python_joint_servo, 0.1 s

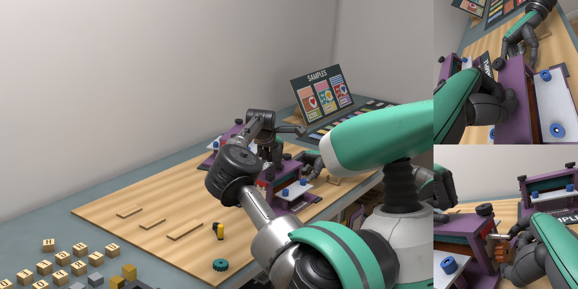R joints 77 58 -56 64 144 -59 -24, 658 -281 872, -8 83 -55, 93 26 26, 19, tips 5 29 122, 14 81 124, 7 45 63, -11 42 56, -22 41 51. L joints 126 -1 -104 55 115 -50 -1, 637 -167 928, 2 -5 -100, -57 82 -5, 0, tips 34 -62 107, 21 -42 64, 5 -41 64, -10 -37 58, -22 -37 54. Torso joints 122. Base. Camera -419 806 1566, 75 -55 -37, -58 -81 2
right.servo_j([1.346, 1.016, -0.984, 1.120, 2.508, -1.026, -0.421])
right.gripper.move(0.019)
right.move_thumb(0.005, 0.029, 0.122)
right.move_index(0.014, 0.081, 0.124)
right.move_middle(0.007, 0.045, 0.063)
right.move_ring(-0.011, 0.042, 0.056)
right.move_little(-0.022, 0.041, 0.051)
left.servo_j([2.193, -0.022, -1.810, 0.962, 2.003, -0.870, -0.022])
left.gripper.move(0.000)
left.move_thumb(0.034, -0.062, 0.107)
left.move_index(0.021, -0.042, 0.064)
left.move_middle(0.005, -0.041, 0.064)
left.move_ring(-0.010, -0.037, 0.058)
left.move_little(-0.022, -0.037, 0.054)
torso.move(0.122)
base.move(0.000, 0.000, 0.000)

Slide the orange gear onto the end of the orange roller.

right.servo_j([1.351, 1.010, -0.984, 1.106, 2.507, -1.034, -0.423])
right.gripper.move(0.032)
right.move_thumb(0.015, 0.015, 0.124)
right.move_index(0.015, 0.082, 0.125)
right.move_middle(0.007, 0.045, 0.069)
right.move_ring(-0.011, 0.040, 0.062)
right.move_little(-0.021, 0.039, 0.056)
left.servo_j([2.188, -0.025, -1.816, 0.960, 2.000, -0.875, -0.026])
left.move_thumb(0.034, -0.054, 0.112)
left.move_middle(0.005, -0.040, 0.064)
left.move_ring(-0.010, -0.038, 0.058)
